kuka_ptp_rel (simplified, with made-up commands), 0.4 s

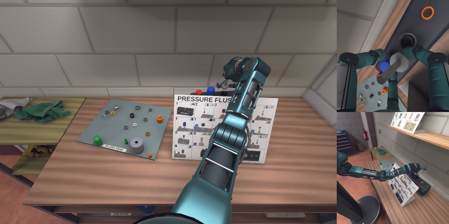R joints 31 67 55 37 -63 147, 741 -282 235, 50 4 -87, -87 -5 -50, 38, tips 0 -24 151, 25 15 152, -25 14 152. Torso joints 583. Base. Camera 112 -1 651, 71 0 -70, 0 -100 0

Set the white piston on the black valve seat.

PTP_REL {A1 1.14, A2 -1.15, A3 -4.36, A4 2.28, A5 4.46, A6 -4.41}
GRIP(23.5)
